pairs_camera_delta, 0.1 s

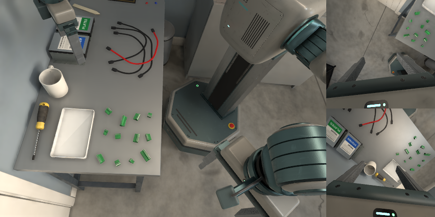R -278 -192 651, -11 45 89, 56 77 -32, 114. L 133 179 481, -13 46 88, -57 -76 31, 116. Camera 784, 12 -46 -88

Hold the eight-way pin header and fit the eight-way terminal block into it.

R: position x=+13 y=+28 z=+20 rotation rx=+1.3 ry=+5.9 rz=+4.0 grip=-12 | L: position x=-21 y=-4 z=+32 rotation rx=-3.1 ry=-4.0 rz=+1.6 grip=-10
